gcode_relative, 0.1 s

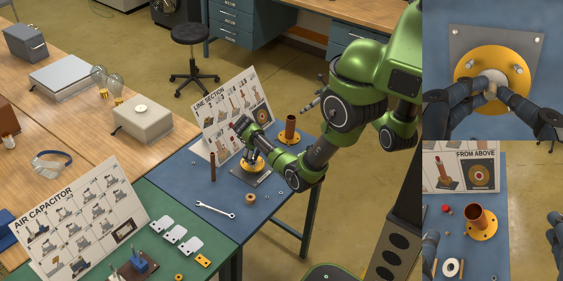R 470 -320 1088, 64 6 -77, 9 -100 0, 126, tips 0 -75 146, 12 74 147, -12 74 147. L 530 8 950, 1 2 -100, 0 -100 -2, 8, tips 0 13 144, 12 -13 146, -12 -12 146. Base. Camera -233 1056 2200, 52 -54 -66, -74 -67 -4

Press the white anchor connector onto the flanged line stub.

T2 G91 G1 X0.0 Y0.0 Z0.0 A0.0 B0.0 C0.0 S4.9
T2 M100 (thumb) 0.0 -1.4 -0.8
T2 M100 (middle) 0.0 1.1 0.0
